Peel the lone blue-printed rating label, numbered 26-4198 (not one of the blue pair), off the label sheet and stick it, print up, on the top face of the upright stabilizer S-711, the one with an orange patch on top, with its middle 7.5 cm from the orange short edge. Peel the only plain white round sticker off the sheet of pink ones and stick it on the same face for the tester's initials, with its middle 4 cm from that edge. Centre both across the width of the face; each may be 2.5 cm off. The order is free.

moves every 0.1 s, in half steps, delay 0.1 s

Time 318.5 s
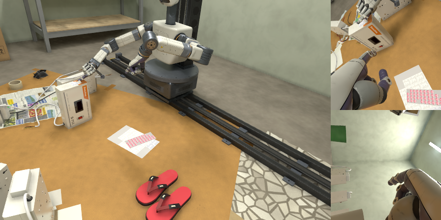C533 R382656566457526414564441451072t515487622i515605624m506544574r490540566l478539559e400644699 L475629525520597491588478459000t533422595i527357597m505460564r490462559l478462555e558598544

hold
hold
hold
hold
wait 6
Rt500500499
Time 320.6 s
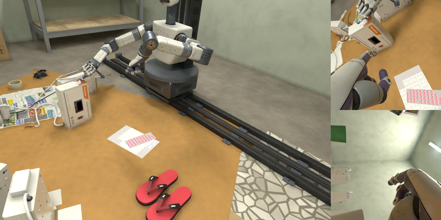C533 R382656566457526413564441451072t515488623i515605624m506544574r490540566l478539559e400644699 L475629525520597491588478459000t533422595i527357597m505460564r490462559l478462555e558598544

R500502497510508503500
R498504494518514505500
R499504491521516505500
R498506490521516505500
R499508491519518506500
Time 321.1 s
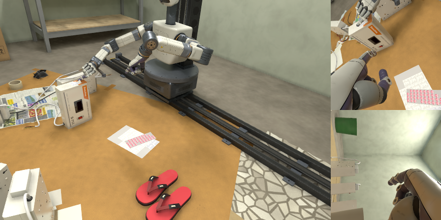C533 R381657565448534421560449438072t515488623i515605624m506544574r490540566l478539559e400644699 L475629525520597491588478459000t533422595i527357597m505460564r490462559l478462555e558598544

R497508492519520506500
R494506492520520503500
R493504493518518502500
R494504492517518500500
R493506493517520500500
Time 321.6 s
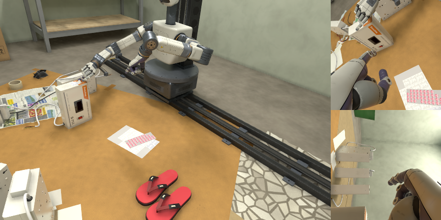C533 R380659564436544437551463422072t515488623i515605624m506544574r490540566l478539559e404650694 L475629525520597491588478459000t533422595i527357597m505460564r490462559l478462555e558598544

R493506493517520500500
R493506493517520500500
R493508493517520500500
R493508493517520500500
R491506494518520502500
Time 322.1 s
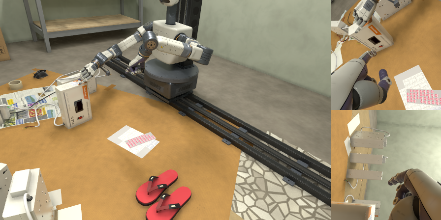C533 R377661562426552457536476410072t515488623i515605624m506544574r490540566l478539559e408652687 L475629525520597491588478459000t533422595i527357597m505460564r490462559l478462555e558598544

R491506494518520502500
R491508494517520500500
R489510495517520500500
R489508495518520502500
R490508497518520502500
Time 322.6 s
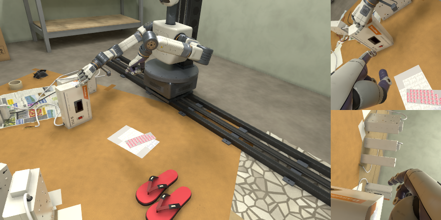C533 R374663562420557479519491402072t515488623i515605624m506544574r490540566l478539559e412649677 L475629525520597491588478459000t533422595i527357596m505460564r490462559l478462555e558598544

R490508497518520502500
R490508497516520501500
R493506500510512500500
R495502503
R495500506
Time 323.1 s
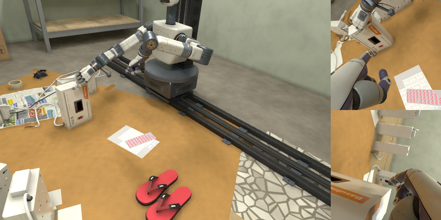C533 R372665562418557498505503400072t515488623i515605624m506544574r490540566l478539559e415645668 L475629525520597491588478459000t533422595i527357597m505460564r490462559l478462555e558598544

R496500505500500500500
hold
R501500502
hold
hold
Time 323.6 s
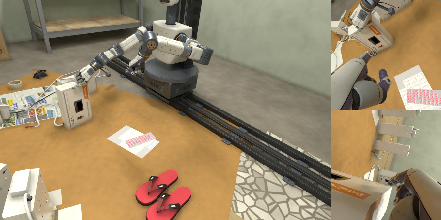C533 R372665563418557498505504400072t515488623i515605624m506544574r490540566l478539559e415645669 L475629525520597491588478459000t533422595i527357597m505460564r490462559l478462555e558598544

hold
hold
hold
hold
hold
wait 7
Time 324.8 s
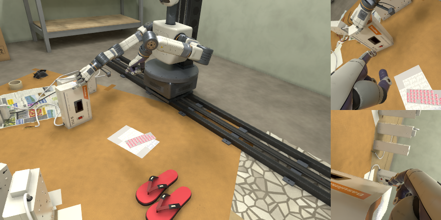C533 R372665563418557498505504400072t515488623i515605624m506544574r490540566l478539559e415645669 L475629525520597491588478459000t533422595i527357597m505460564r490462559l478462555e558598544

hold
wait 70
R501500502
R502500503
R502500506
R502500506
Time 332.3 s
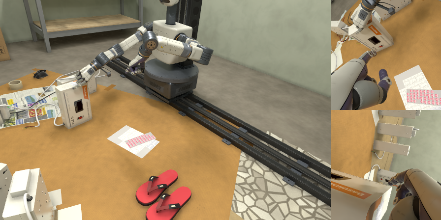C533 R372665564418557498505504400072t515488623i515605624m506544574r490540566l478539559e415646669 L475629525520597491588478459000t533422595i527357597m505460564r490462559l478462555e558598544

hold
hold
hold
hold
hold
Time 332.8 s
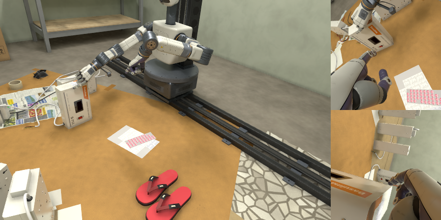C533 R372665564418557498505504400072t515488623i515605624m506544574r490540566l478539559e414646670 L475629525520597491588478459000t533422595i527357597m505460564r490462559l478462555e558598544

hold
hold
hold
hold
hold
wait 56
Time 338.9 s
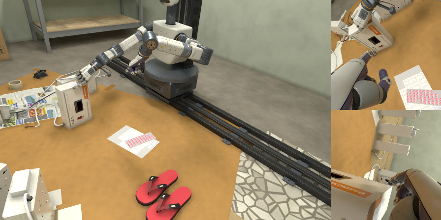C533 R372665564418557498505504400072t515488623i515605624m506544574r490540566l478539559e414646670 L475629525520597491588478459000t533422595i527357597m505460564r490462559l478462555e558598544

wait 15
R507498503500486500500
R511498505500472500500
R511498505500466500500
R512500504500466500500 L497502500
R512500504500466500500 L477508502
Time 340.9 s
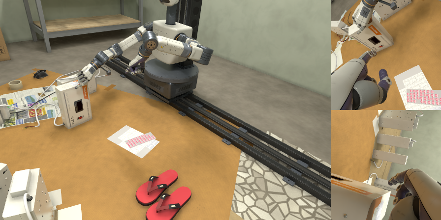C533 R374664564419557486520504402072t515488623i515605624m506544574r490540566l478539559e411647675 L475629525520597491588478459000t533422595i527357597m505460564r490462559l478462555e558598544

R512502506500464500500 L453516506
R510502507500464500500 L432520511e443492496
R510502507503464500500 L424522514e437492498
R510502507504462502500 L416524516e430494501
R509502509505462504500 L412526518
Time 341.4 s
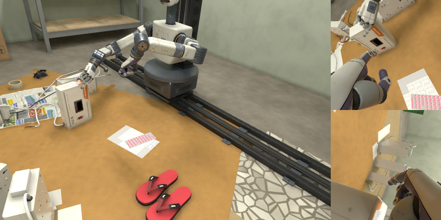C533 R377665565427557462549505413072t515488623i515605624m506544574r490540566l478539559e406644684 L463633526521597491588478459000t533422595i527357596m505460564r490462559l478462555e548597544

R510504510505460504500 L407524521
R508502511505460504500 L405524525
R505504511505462504500 L404524531
R507504510503462505500 L405526535
R507504510503462505500 L407528541e418504526
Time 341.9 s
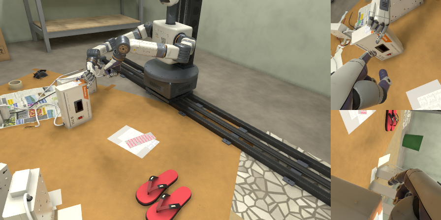C533 R380666567441556442575511435072t515488623i515605624m506544574r490540566l478539559e401640689 L439639532521597491588477459000t533422595i527357596m505460564r490462559l478462555e527598546

R506504513503460505500 L409532545e419504530
R505504514503460505500 L414534548e423510533
R504504512502462506500 L418538550e427518535
R504504512502462506500 L422538553e429516538
R502504513502462506500 L428542551e433516540
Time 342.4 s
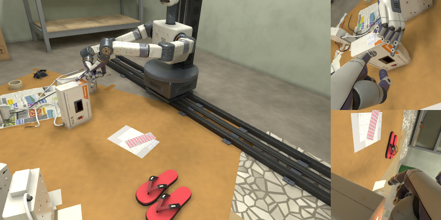C533 R382666569461556427592516464072t515488623i515605624m506544574r490540566l478539559e402640688 L417647543521597491588477459000t533422595i527357596m505460564r490462559l478462555e505601554

R499504513502462506500 L435544551
R498502511500464507500 L441542549
R499502508500472507500 L448540541
R499502506501482504500 L455534537
R501502502 L475522523
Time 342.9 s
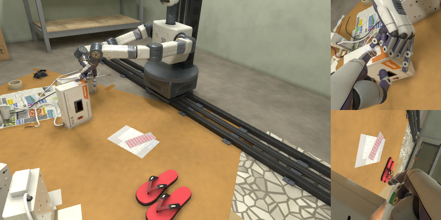C533 R383667572481554418597521492072t515488623i515605624m506544574r490540566l478539559e403638683 L402657555521597491588477459000t533422595i527357596m505460564r490462559l478462555e490606564

hold
L500500500
hold
hold
hold
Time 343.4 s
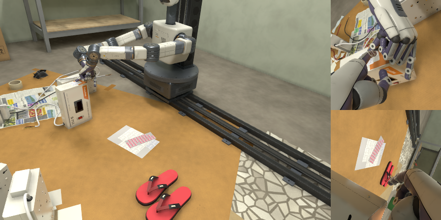C533 R383667572485555418597523497072t515488623i515605624m506544574r490540566l478539559e404638682 L397661559520597491588478459000t533422595i527357596m505460564r490462559l478462555e487608567

hold
hold
hold
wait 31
L494508502
L488514504
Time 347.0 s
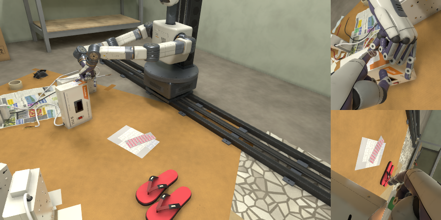C533 R383667572485555418597523497072t515488623i515605624m506544574r490540566l478539559e404638682 L397661559520597491588478459000t533422595i527357597m505460564r490462559l478462555e487608567

L487516506
L492512503
L496508501
L497506500
L497504500
